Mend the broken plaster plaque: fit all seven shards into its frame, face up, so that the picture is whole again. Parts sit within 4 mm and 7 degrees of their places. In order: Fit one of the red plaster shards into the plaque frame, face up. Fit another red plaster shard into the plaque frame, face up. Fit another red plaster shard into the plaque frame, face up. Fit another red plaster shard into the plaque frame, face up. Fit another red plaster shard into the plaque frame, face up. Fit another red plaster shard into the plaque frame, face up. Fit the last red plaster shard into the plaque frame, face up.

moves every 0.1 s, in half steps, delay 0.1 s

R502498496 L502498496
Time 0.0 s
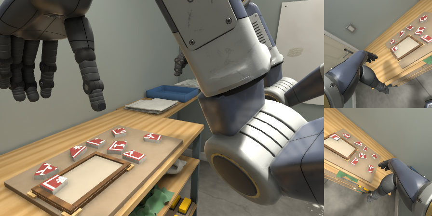C517 R525519408500600500414500551096t515488623i521606624m504606625r487607622l472604602e585534390 L468515314500600500586500449096t515512623i521394624m504394625r487393622l472396602e527528302

B501498499
B505493495
L500500500 B511486490
B516479485
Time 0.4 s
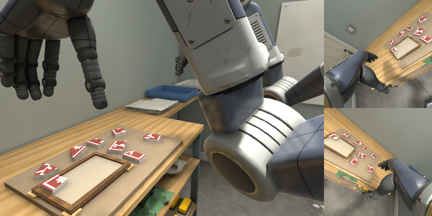C517 R526519410500600500415500552096t515488623i521606624m504606625r487607622l472604602e586534392 L468514316500600500585500448096t515512623i521394624m504394625r487393622l472396602e527528304

L500502508 B521472480
B525465475
B529460472
B532455469
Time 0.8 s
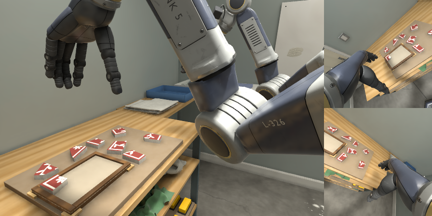C517 R535519435500600500419500558096t515488623i521606624m504606625r487607622l472604602e594534412 L470515346500600500581500442096t515512623i521394624m504394625r487393622l472396602e528528329

B535451465
B537448463
B539446462
B540444461
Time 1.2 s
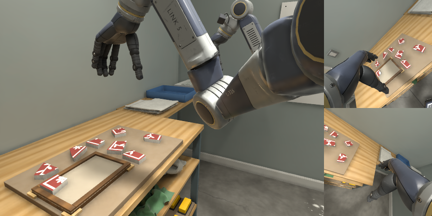C517 R551519468500600500426500567096t515488623i521606624m504606625r487607622l472604602e608534439 L477515387500600500574500433096t515512623i521394624m504394625r487393622l472396602e533528364

B540443460
R502498498 B540444460
B539446461
B537448463
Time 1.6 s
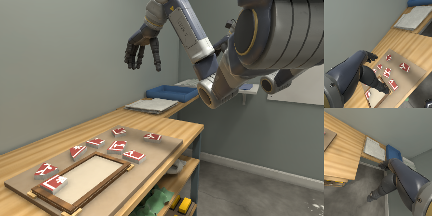C517 R571519498500600500433500575096t515488623i521606624m504606625r487607622l472604602e621534460 L489515425500600500567500425096t515512623i521394624m504394625r487393622l472396602e540528392

B535451466
B532456469
B529461472
B525466476
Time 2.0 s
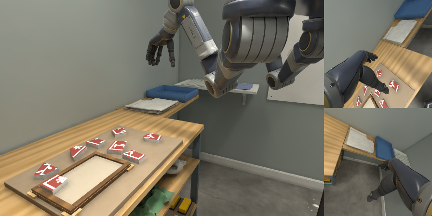C517 R595519528500600500442500582096t515488623i521606624m504606625r487607622l472604602e643534486 L505515464500600500558500418096t515512623i521394624m504394625r487393622l472396602e554528429

B520472480
B515479485
B511486490
B506493495
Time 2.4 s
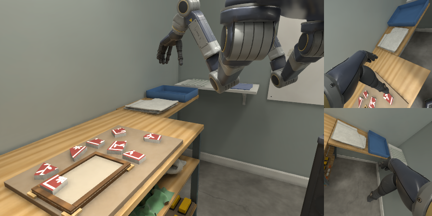C517 R606519539500600500446500584096t515488623i521606624m504606625r487607622l472604602e652534496 L513515480500600500554500416096t515512623i521394624m504394625r487393622l472396602e560528443

hold
hold
hold
hold
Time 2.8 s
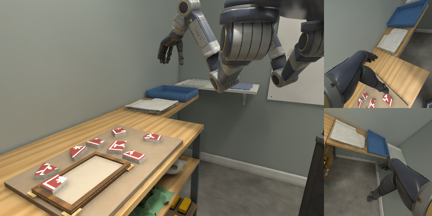C517 R606519539500600500446500584096t515488623i521606624m504606625r487607622l472604602e652534496 L513515480500600500554500416096t515512623i521394624m504394625r487393622l472396602e560528444

hold
hold
hold
hold
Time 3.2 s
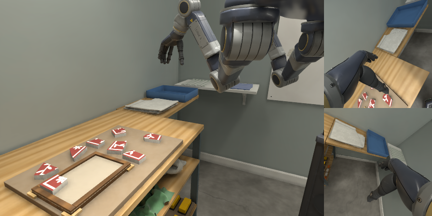C517 R607519540500600500446500584096t515488623i521606624m504606625r487607622l472604602e652534496 L513515481500600500554500416096t515512623i521394624m504394625r487393622l472396602e561528443

hold
hold
hold
Li501500500r500511501l500502501
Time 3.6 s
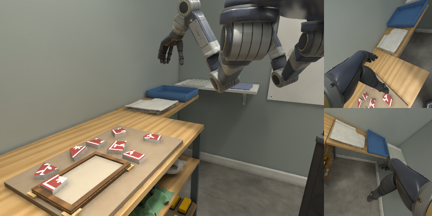C517 R606519539500600500446500584096t515488623i521606624m504606625r487607622l472604602e652534496 L513515481500600500554500416096t515512623i521394624m504394625r487393622l472396602e561528443

Li502500500m501500500r500542494l502524507
Li502500500m502500500r502564467l506554496
Lr503551448l507561468
Lr502524456l505539455
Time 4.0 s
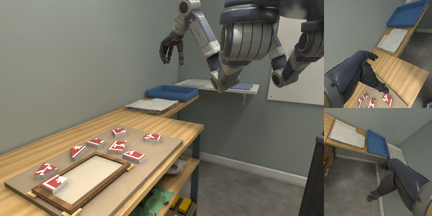C517 R606519539500600500446500584096t515488623i521606624m504606625r487607622l472604602e652534496 L513515481500600500554500416096t515512623i523394624m506394625r489457591l477450598e561528443

Lr501504479l501511465
Ll500499483
Lt500499500i501502501m500501500r500499495
L492506492500494500500t500491501i501512501m500509500e506502498
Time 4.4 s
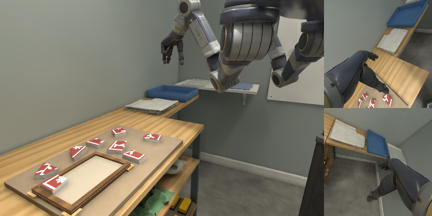C517 R606519539500600500446500584096t515488623i521606624m504606625r487607622l472604602e652534496 L513515481500600500554500416096t515512623i523395624m506394625r490461569l478461561e561528443

L477518483500484500500t500489501i500514501m500512500e514504496
L459532471500470500500t500485501i500512500m500512500e524510491
L441546462500458500500t500487500i500509499m500512500e534510487
L429558454500450500500t500494500i500504500m500505500e523520483
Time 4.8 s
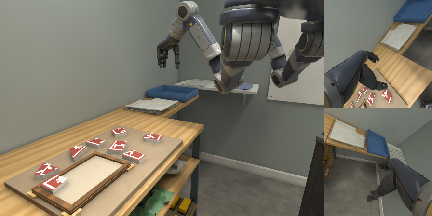C517 R606519539500600500446500584096t515488623i521606624m504606625r487607622l472604602e652534496 L505522476500600500570499429071t515496624i524411625m506408625r490460566l478461560e566530442

L422564448500444502500t500496500i500504500m500505500e501536480
L420566446500442502500t500495500m500501500e485546476
L418566449500442500500t500487500i500506500m500505500r500500498l501500498e477540479
L418566449500442500500t500496500i500503500m500503500r500500499l501500499e475532481
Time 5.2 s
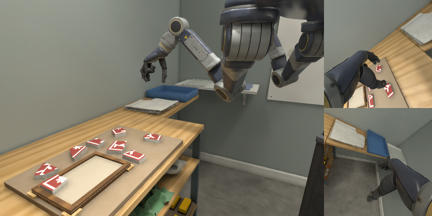C517 R606519539500600500446500584096t515488623i521606624m504606625r487607622l472604602e652534496 L488536465501600500593499464059t515489624i524416625m506413625r490460566l479461560e563538437

L420566448500442502500t500503500i500499500m500502500r500500501e473528483
L422564448500442502500r500500501l500500501e472524487
L422564448500442502500e460522487
L420566448500442502500e454518489
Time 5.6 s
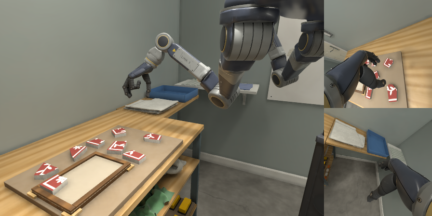C517 R606519539500600500446500584096t515488623i521606624m504606625r487607622l472604602e652534496 L472549456500600500600500503060t515491624i524415625m506415625r490460566l479461559e559542435

L420566448500442500500
L420564450500442500500
L422564450500442502500
L422566448500442502500
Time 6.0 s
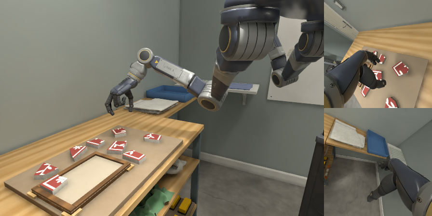C517 R606519539500600500446500584096t515488623i521606624m504606625r487607622l472604602e652534496 L453565444501600500587500550061t515491624i524415625m506415625r490460566l479461560e545543434

L422564448500442502500
L426558452500446502500
L437548460502454502500
L453534469502466502500
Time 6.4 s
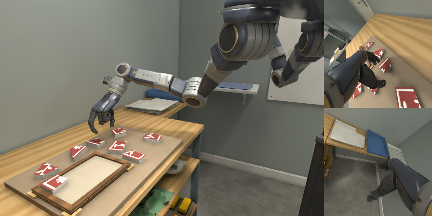C517 R606519539500600500446500584096t515488623i521606624m504606625r487607622l472604602e653534496 L437578434500600500560500580061t515491624i524415625m506415625r490460566l479461560e528539433

L471524479500478500500
L488514488500490500500
L498504496500496502500
hold
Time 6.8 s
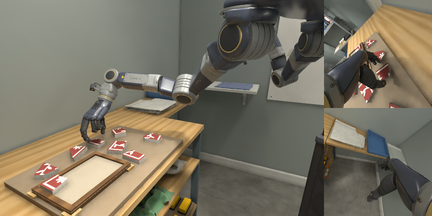C517 R606519539500600500446500584096t515488623i521606624m504606625r487607622l472604602e653534496 L432582431500600500551500586061t515491624i524415625m506415625r490460566l479461560e522537432

hold
hold
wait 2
L502498496
hold
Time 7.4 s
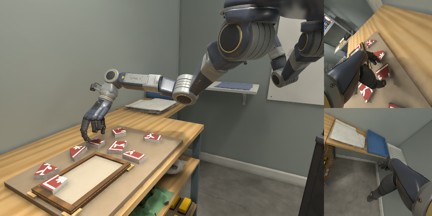C517 R606519539500600500446500584096t515488623i521606624m504606625r487607622l472604602e652534496 L433582431500600500551500586061t515491624i524415625m506415625r490460566l479461560e523537432

hold
L500500498
L500510496
L500522496
L500526498
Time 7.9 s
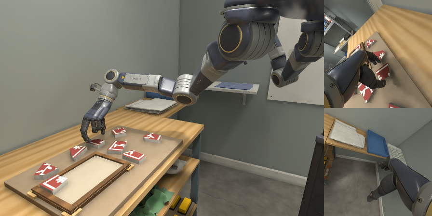C517 R606519539500600500446500584096t515488623i521606624m504606625r487607622l472604602e652534496 L433584431500600500551500586061t515491624i524415625m506415625r490460566l479461560e523538432

L500524498
L502516498
L502508498
L502502498
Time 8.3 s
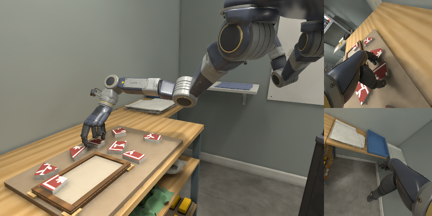C517 R606519539500600500446500584096t515488623i521606624m504606625r487607622l472604602e652534496 L433588431500600500551500586061t515491624i524415625m506415625r490460566l479461560e522539431

hold
hold
Lt500495500i500504500m500504500
Lt500488500i500512500m500512500
Lt500488500i500512500m500512500
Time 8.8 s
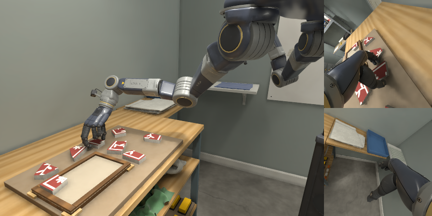C517 R606519539500600500446500584096t515488623i521606624m504606625r487607622l472604602e652534496 L433589431500600500551500586057t515489624i524417625m506417625r490460566l479461560e523539431

Lt500489500i500512500m500511500
Lt500499500i500499500m500499500
Lt501492498i499501499m500501498r500500498l500500498
Lt501485497i499504499m500503498r500500497l501500497
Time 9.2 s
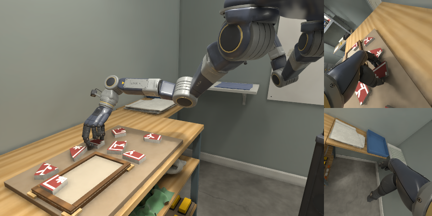C517 R606519539500600500446500584096t515488623i521606624m504606625r487607622l472604602e652534496 L433588431500600500551500586043t515482625i524424626m506425625r490460566l479461559e523539431

L500500498i499507499m500506498
Lt501485497i499511498m500510498r500500497l501499497
Lt501485497r500500497
Ll500500498
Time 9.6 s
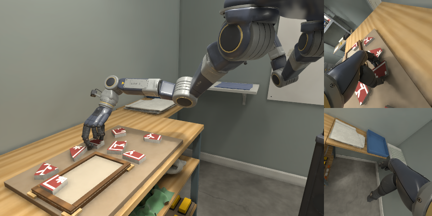C517 R606519539500600500446500584096t515488623i521606624m504606625r487607622l472604602e652534496 L433589431500600500551500586040t515481624i523425625m506426625r490460562l479460556e522539431

Lt501484497r500500497l500500498
Lt501483497l500500498
L502496498
L502486498r500499498l500499498
L502476496500502500500e502490510
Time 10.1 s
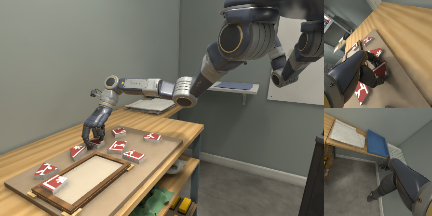C517 R606519539500600500446500584096t515488623i521606624m504606625r487607622l472604602e652534496 L433588431500600500551500586040t515481624i523425625m506426625r490460559l479460553e523539431

L501462482500514500500
L501454464502530500500r500499499l500499499
L500456440502548498500
L500464422500564500500
